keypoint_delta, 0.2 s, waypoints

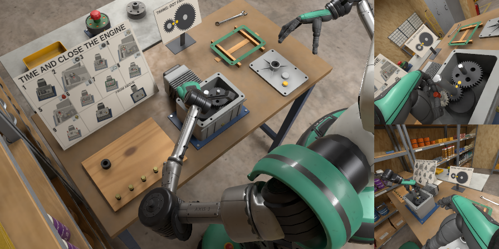R 376 798 772, -31 71 -64, -90 0 44, 96, tips 15 -12 123, 21 106 124, 4 106 125, -13 107 122, -28 104 102. L 27 939 631, -2 100 8, 19 8 -98, 5, tips 17 -32 106, 19 -58 108, 6 -44 67, -10 -41 59, -21 -41 54. Base. Camera 1926, 0 87 50, 100 0 0

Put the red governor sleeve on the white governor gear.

Rt500500500i500500500m500500500r500500500 L500502500499500505501501496t500499499i500503499m500500500r500500499l500500500 B500500500
